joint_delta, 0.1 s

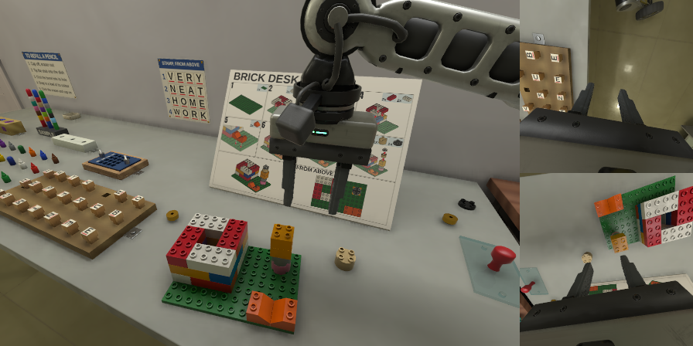R joints 108 27 -82 100 -71 102 -87, 394 -70 141, 1 0 -100, 28 96 1, 50. L joints 128 81 -103 112 -75 110 -86, 340 380 123, 0 0 -100, -87 50 0, 44. Torso joints 218. Base. Head 0 30. Camera 130 0 336, 87 0 -50, 0 -100 0

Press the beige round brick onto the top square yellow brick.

R476581489550477491497500 B500500500 E499500
